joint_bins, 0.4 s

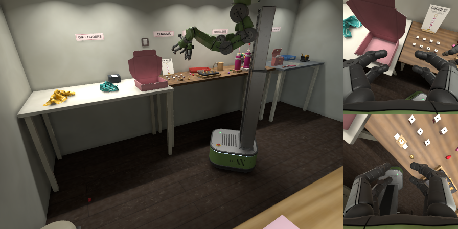R joints 0 -14 82 43 131 134 -140, 533 -201 1038, 9 0 -100, 0 -100 0, 41, tips 19 -29 146, 18 28 146, -18 29 146, -18 -29 147. L joints -13 -30 78 70 37 -83 98, 592 18 1128, 66 -38 -64, -50 -87 0, 54, tips 18 35 135, 18 -34 135, -18 -35 134, -18 35 134. Torso joints 823. Base. Camera 128 1740 1319, 27 -87 -42, -96 -28 -3

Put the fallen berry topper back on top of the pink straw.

128 128 128 128 128 128 128 83 128 128 128 128 128 128 128 128 128 128 128 128 128 128 128 128 128 128 128 108 128 128 128 128 128 128 128 128 128 128 128 128 128 151 165 178
